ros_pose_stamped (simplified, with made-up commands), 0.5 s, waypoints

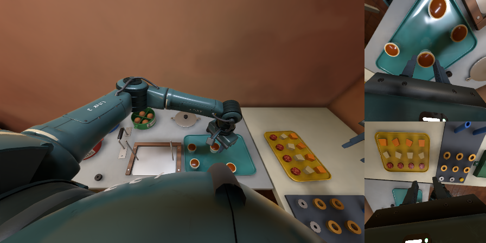R 406 -432 236, 0 0 -100, -84 -55 0, 37. L 410 -51 85, 1 0 -100, 66 75 1, 42. Base. Head 16 49. Camera 104 20 562, 64 18 -75, 27 -96 0
right_pose: {position: {x: 0.4057, y: -0.4322, z: 0.2360}, orientation: {x: -0.879, y: 0.477, z: -0.001, w: 0.002}}
right_gripper: {position: 0.0370}
left_pose: {position: {x: 0.4103, y: -0.0513, z: 0.0854}, orientation: {x: 0.356, y: 0.935, z: 0.003, w: 0.003}}
left_gripper: {position: 0.0423}
base: {forward: 0.0000, left: 0.0000, turn_left: 0.000}
head: {pan: 0.271, tilt: 0.851}

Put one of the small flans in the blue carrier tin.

right_pose: {position: {x: 0.4057, y: -0.4316, z: 0.2361}, orientation: {x: -0.879, y: 0.477, z: -0.001, w: 0.001}}
left_pose: {position: {x: 0.4287, y: 0.1408, z: 0.1192}, orientation: {x: 0.341, y: 0.940, z: 0.001, w: 0.004}}
left_gripper: {position: 0.0414}
base: {forward: 0.0000, left: 0.0001, turn_left: 0.000}
